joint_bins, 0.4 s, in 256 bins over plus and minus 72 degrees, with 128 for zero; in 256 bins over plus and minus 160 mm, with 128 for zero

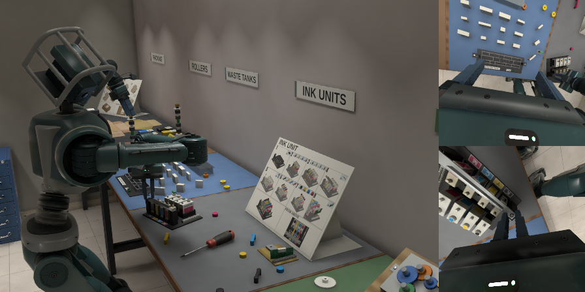R joints 88 11 -96 119 -94 85 -145, 278 22 74, -1 0 -100, -96 28 1, 15. L joints -1 85 47 121 109 -111 35, 316 387 319, 33 -16 -93, -2 -99 16, 110. Torso joints 369. Base. Camera -112 -1585 703, 38 89 -27, 92 -40 -4

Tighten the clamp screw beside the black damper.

128 128 128 128 128 128 133 17 128 128 128 128 128 128 128 255 128 128 128 128
